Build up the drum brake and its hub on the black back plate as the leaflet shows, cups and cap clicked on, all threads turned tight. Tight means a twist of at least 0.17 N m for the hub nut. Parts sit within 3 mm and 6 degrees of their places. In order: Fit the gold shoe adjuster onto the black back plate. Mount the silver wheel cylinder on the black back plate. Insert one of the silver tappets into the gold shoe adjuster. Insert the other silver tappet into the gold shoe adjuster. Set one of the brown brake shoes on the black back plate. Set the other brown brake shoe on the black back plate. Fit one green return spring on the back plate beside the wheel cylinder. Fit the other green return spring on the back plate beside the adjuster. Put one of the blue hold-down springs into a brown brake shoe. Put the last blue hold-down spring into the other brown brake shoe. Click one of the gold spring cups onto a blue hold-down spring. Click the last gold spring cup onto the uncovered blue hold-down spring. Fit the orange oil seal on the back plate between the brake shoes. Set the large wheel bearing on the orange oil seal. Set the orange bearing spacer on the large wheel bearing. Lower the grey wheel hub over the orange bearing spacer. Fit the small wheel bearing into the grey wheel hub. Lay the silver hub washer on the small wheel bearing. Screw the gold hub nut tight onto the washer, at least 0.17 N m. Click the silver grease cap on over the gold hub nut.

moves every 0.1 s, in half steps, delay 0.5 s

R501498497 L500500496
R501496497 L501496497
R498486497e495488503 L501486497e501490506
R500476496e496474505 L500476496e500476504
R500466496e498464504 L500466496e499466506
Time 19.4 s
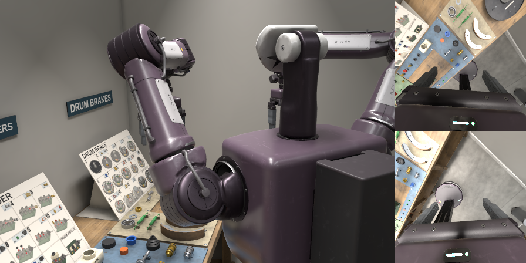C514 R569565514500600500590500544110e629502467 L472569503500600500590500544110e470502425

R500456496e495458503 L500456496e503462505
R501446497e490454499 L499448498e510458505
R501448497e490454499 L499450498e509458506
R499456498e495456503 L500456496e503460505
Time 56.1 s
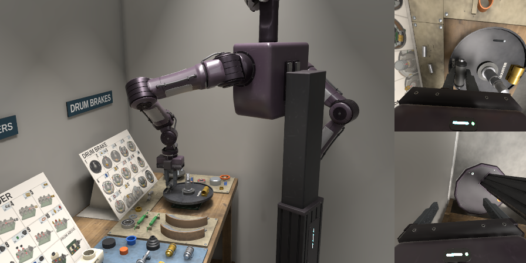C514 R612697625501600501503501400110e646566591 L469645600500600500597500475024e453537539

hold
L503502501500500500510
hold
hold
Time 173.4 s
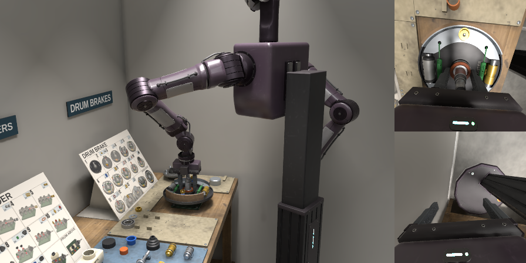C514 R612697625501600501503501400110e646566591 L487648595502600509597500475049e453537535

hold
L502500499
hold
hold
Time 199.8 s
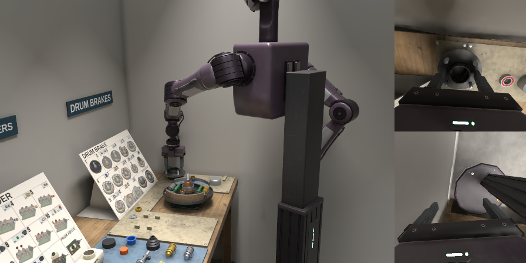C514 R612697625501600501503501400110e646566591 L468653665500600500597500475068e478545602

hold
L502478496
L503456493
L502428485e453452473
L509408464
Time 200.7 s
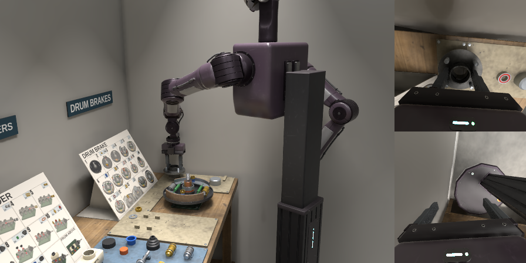C514 R612697625501600501503501400110e646566591 L468647664500600500597500475055e475543600

L526462409e467482424
L528464408e474480427
L529468405e479480428
L529474402
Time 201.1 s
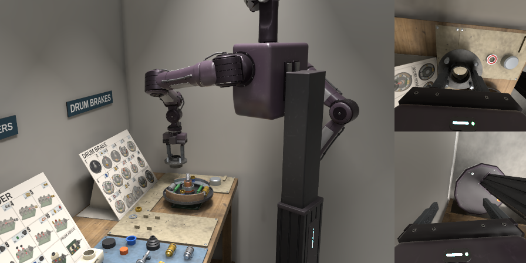C514 R612697625501600501503501400110e646566590 L472631650500600500597500475055e461533586

L529476402e489482425
L530478404e493468431
L530482404e497474427
L528486412
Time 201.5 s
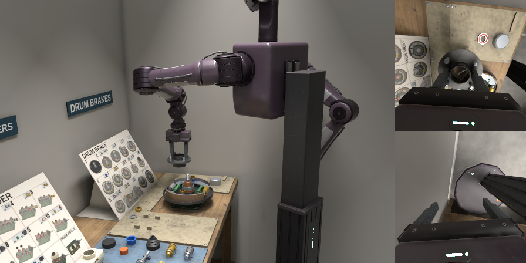C514 R612697625501600501503501400110e646566591 L477624630500600500597500475055e453529568

L522492433
L517502455
L508516479
L502526496
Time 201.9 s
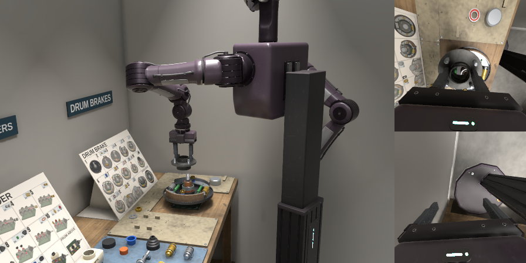C514 R612697625501600501503501400110e646566591 L484620608500600500597500475055e450524551

L503522501
L503510501
L504500500
L504494500
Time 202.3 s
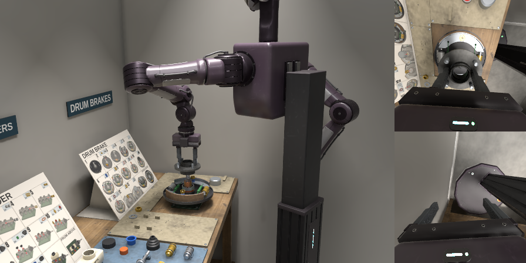C514 R612697625501600501503501400110e646566591 L487621595500600500597500475055e451524538

hold
hold
hold
hold
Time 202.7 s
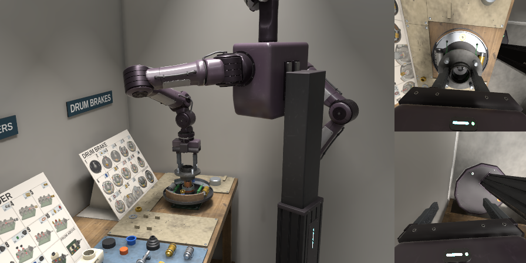C514 R612697625501600501503501400110e646566591 L487626595500600500597500475055e451526538

L504494502
hold
hold
hold
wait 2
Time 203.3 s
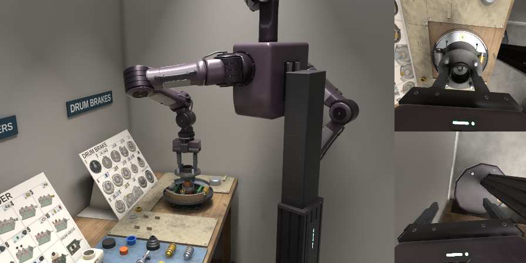C514 R612697625501600501503501400110e646566591 L487626595500600500597500475055e451527539

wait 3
L503510501
L504528502
L504532500
L504528500
L502524499e502510511
L502520499e501504513
L504514500e502504511
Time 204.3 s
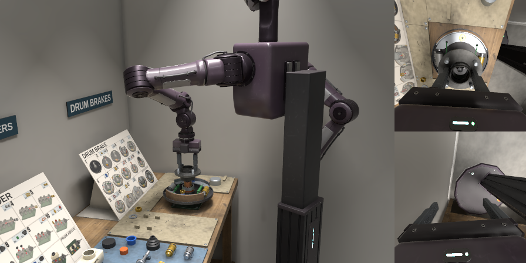C514 R612697625501600501503501400110e646566591 L487627595500600500597500475055e451527539

L503506498e502506503
L502500499
hold
hold
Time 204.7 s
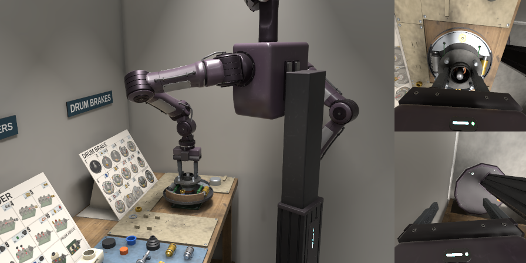C514 R612697625501600501503501400110e646566591 L487636595500600500597500475055e451531542

hold
L503502501501500502510
L503502501501500502508
hold
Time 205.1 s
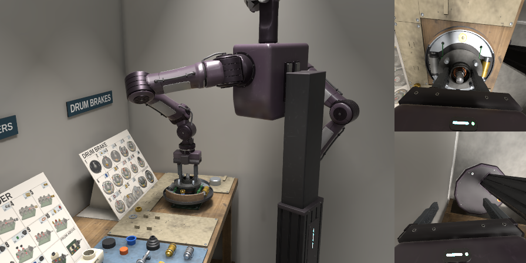C514 R612697625501600501503501400110e647566590 L488638595500600500597500475055e451532542

hold
hold
hold
hold
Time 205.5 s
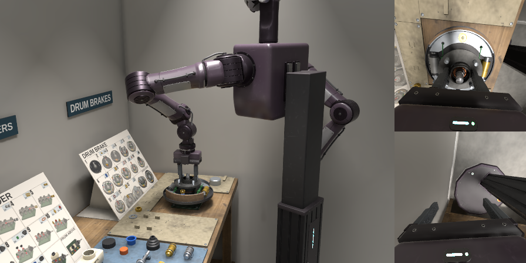C514 R612697625501600501503501400110e647566590 L488638595500600500597500475055e451532542

hold
hold
L502478499
L502456499
L504442502
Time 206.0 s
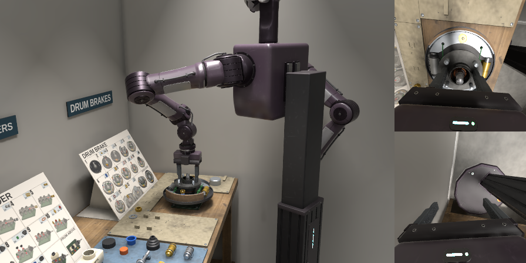C514 R612697625501600501503501400110e647566590 L488639596500600500597500475063e451532542

L506440510500500500495
L511460538
L520488567498502501493e495498583
L526508588e502508607
L529518597500500500500e512516608
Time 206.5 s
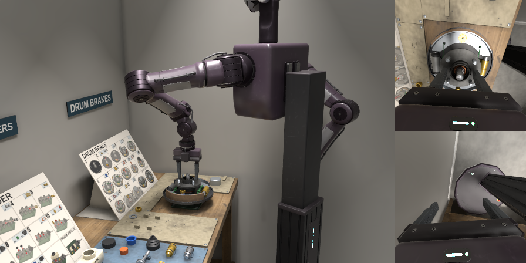C514 R612697625501600501503501400110e647566590 L488634595500600500597500475063e451530541

L532526598e521524602
L530530594e529526597
L529534590e537528590
L528540588e542530584
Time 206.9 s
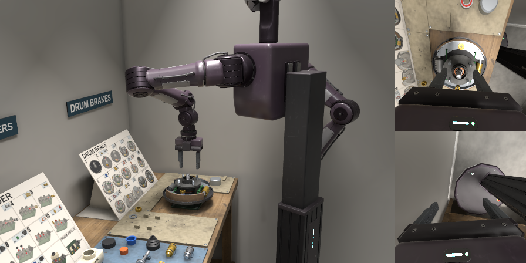C514 R612697625501600501503501400110e646566590 L490626603500600500597500474057e450528550

L523550584e547532577
L522556574
L514554550
L507546524
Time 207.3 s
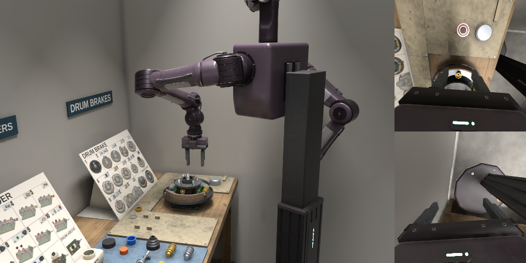C514 R612697625501600501503501400110e646566591 L496631625500600500597500474056e455532573

L501530506
L500518500
hold
hold
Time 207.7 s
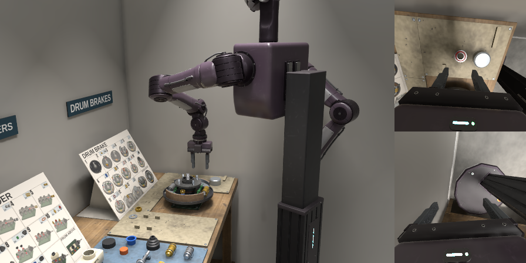C514 R612697625501600501503501400110e646566591 L502642644500600499597500474056e465539590

hold
hold
L500498496
L499498494
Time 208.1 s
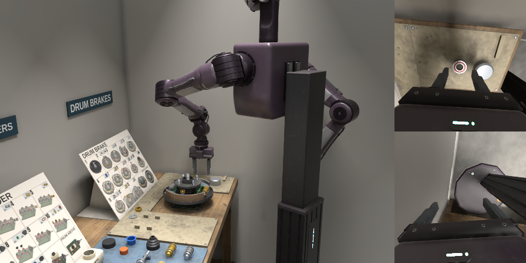C514 R612697625501600501503501400110e646566591 L503650648500600500597500474056e469544593

hold
hold
hold
hold
hold
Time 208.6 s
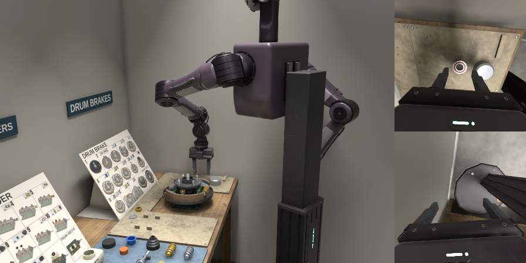C514 R612697625501600501503501400110e646566591 L503650648500600500597500474056e469544593

L501500497
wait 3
L499514498
L499530498500498500500
L501534497
L501530497
L502522499
L502512499
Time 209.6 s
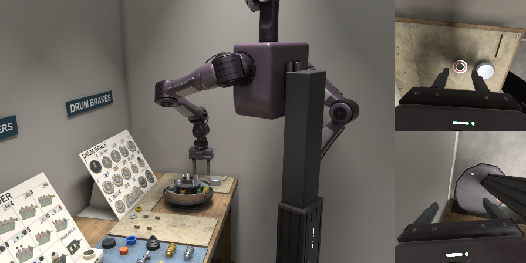C514 R612697625501600501503501400110e646566591 L502652647500600500597500474056e469545593

L501506497
hold
hold
L501498497500500500475
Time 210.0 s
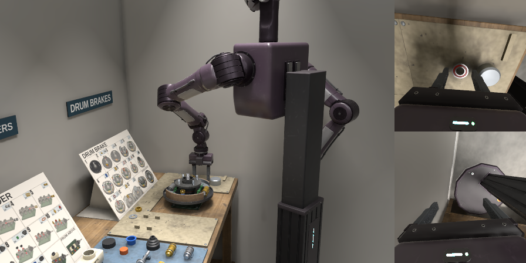C514 R612697625501600501503501400110e646566591 L502658647500600500597500475056e471548593

hold
hold
hold
hold
hold
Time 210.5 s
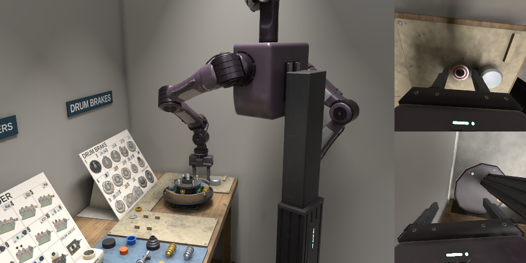C514 R612697625501600501503501400110e646566591 L502659647500600500597500475056e472549594

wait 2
L499476498
L500452496e481470495
L496428482e467454485
L491412463
L483414442
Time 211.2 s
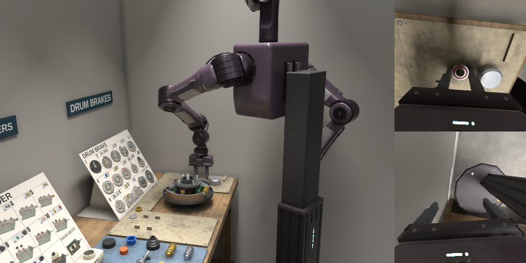C514 R612697625501600501503501400110e646566591 L502659647500600500597500475041e472549594

L479428424
L476440411499500498500
L474450404
L473460402e465464409
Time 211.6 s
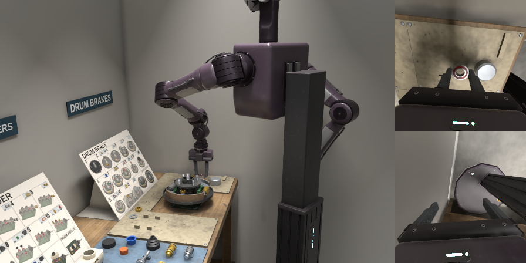C514 R612697625501600501503501400110e646566590 L502650646500600500597500475041e468543592

L473466399
L475472398
L475480402
L480490421
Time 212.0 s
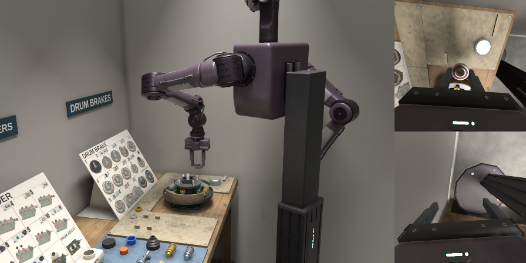C514 R612697625501600501503501400110e646566590 L497633631500600500597500475041e457534577

L486500443
L493508469
L498512489
hold
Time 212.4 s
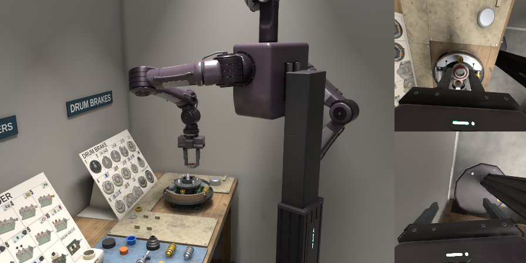C514 R612697625501600501503501400110e646566591 L491626608500600500597500475041e451528554

L503502501
hold
hold
hold
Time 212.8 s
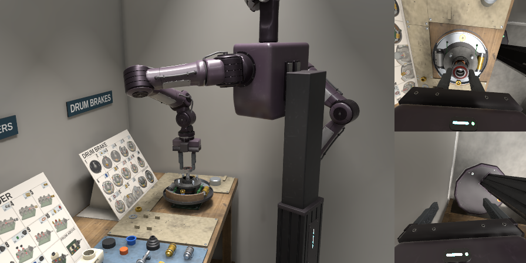C514 R612697625501600501503501400110e646566591 L487625595500600500597500475041e451527539

L502498499
L503498501
hold
hold
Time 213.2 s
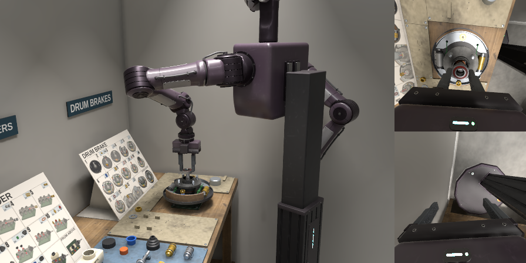C514 R612697625501600501503501400110e646566591 L487627595500600500597500475041e451527539

hold
hold
hold
hold
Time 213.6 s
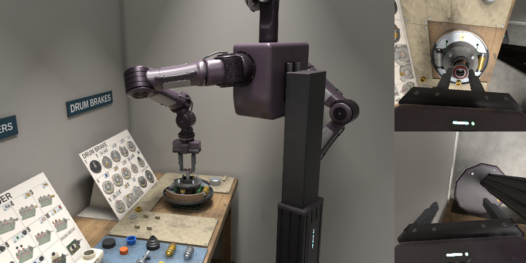C514 R612697625501600501503501400110e646566591 L487626595500600500597500475041e451527539

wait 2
L503512501
L503524501
L502526499
L503524498
L503518498e499502506
L502512499
hold
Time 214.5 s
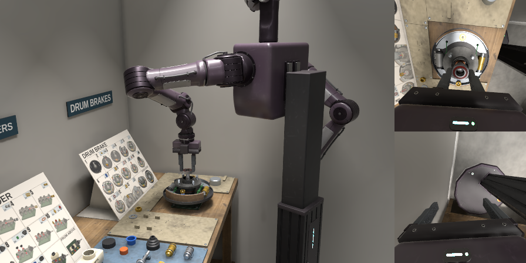C514 R612697625501600501503501400110e646566591 L487628595500600500597500475041e451528539

L502502499
hold
hold
L502502499500500500510
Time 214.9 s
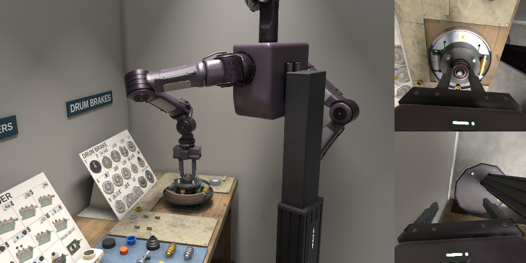C514 R612697625501600501503501400110e646566591 L487633595500600500597500475041e451530541

L502502499500500500507
hold
hold
hold
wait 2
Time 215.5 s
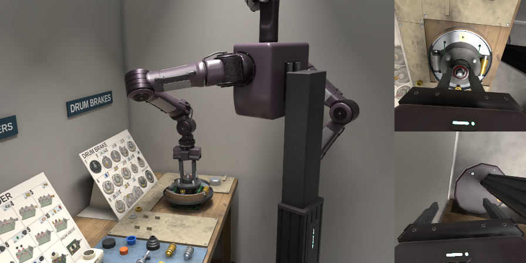C514 R612697625501600501503501400110e646566591 L487634595500600500597500475041e451530541

hold
L503488501
L503480501500500500470
L502484499
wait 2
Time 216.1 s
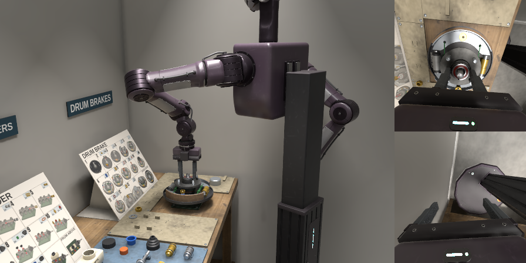C514 R612697625501600501503501400110e646566591 L487634595500600500597500475048e451530541

L503500501
hold
hold
hold
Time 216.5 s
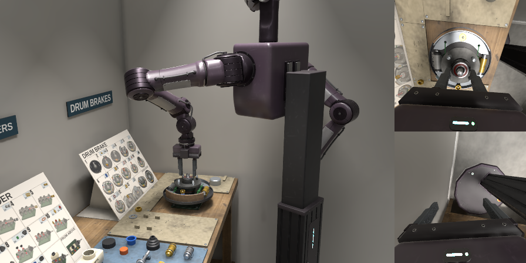C514 R612697625501600501503501400110e646566591 L487631595500600500597500475048e451529540

L502500499
L502508499
L502516499
L503516501
